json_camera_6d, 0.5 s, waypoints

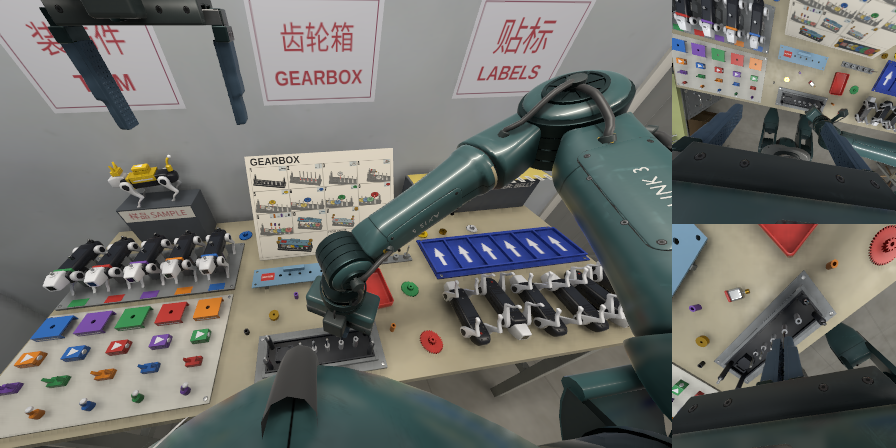R 11 202 432, 1 74 67, 93 25 -28, 4. L -169 -122 248, 0 74 67, 99 -9 10, 110. Base. Head -8 42. Camera 537, 0 -74 -67
{"right": {"position": [0.011, 0.202, 0.432], "rotation": [0.376, -0.625, 0.685, 0.927, 0.249, -0.281], "gripper": 0.004}, "left": {"position": [-0.169, -0.122, 0.248], "rotation": [-0.140, -0.662, 0.736, 0.990, -0.093, 0.104], "gripper": 0.110}, "base": [0.000, 0.000, 0.000], "head": [-0.139, 0.731]}

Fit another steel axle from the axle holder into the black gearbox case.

{"right": {"position": [0.011, 0.206, 0.434], "rotation": [0.376, -0.623, 0.685, 0.926, 0.250, -0.282], "gripper": 0.000}, "left": {"position": [-0.169, -0.123, 0.248], "rotation": [-0.140, -0.662, 0.736, 0.990, -0.093, 0.104], "gripper": 0.110}, "base": [0.000, 0.000, 0.000], "head": [-0.140, 0.729]}
